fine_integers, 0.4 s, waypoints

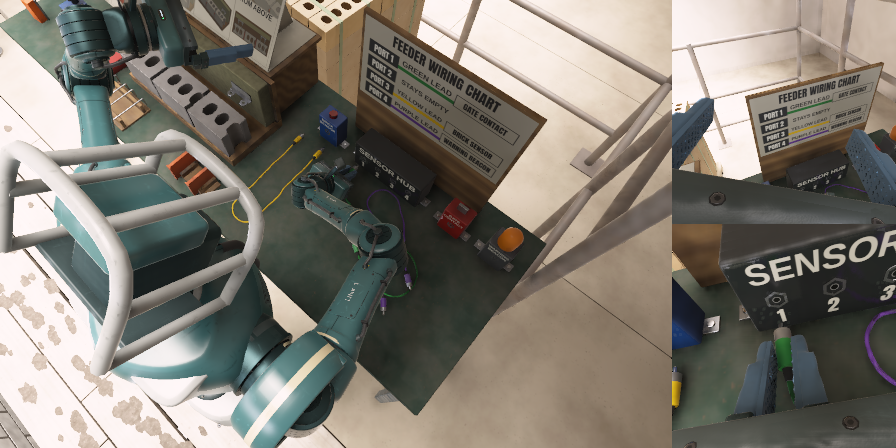R 553 100 55, 83 0 -56, 0 -100 0, 14. L 388 228 593, 91 -35 -23, -40 -87 -27, 110. Base. Camera 76 -274 1071, 30 27 -92, 67 -74 0
55281,9961,5479,-27724,-48,-14701,1359,38794,22755,59251,23016,-7744,19141,11000,0,0,0

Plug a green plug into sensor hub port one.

55576,9928,5453,-27643,-44,-14708,7,38774,22767,59254,23006,-7745,19147,11000,-19,13,0
